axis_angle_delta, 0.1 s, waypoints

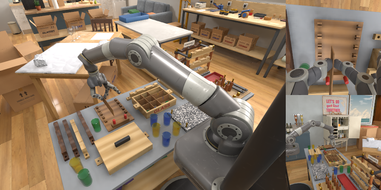R 736 225 154, -1 -11 -99, -1 -99 11, 0, tips 0 -12 175, 30 105 173, 0 8 177, -30 102 173. Base. Camera -80 447 784, 66 -43 -62, -56 -82 -3

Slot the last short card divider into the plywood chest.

position: -1.6 -11.2 0.0; rotation: -0.18 -0.08 0.98 0.5; thumb: 0.0 1.4 -0.7; index: 0.0 0.4 -0.3; middle: 0.0 -2.4 -1.2; ring: 0.0 -0.8 0.3
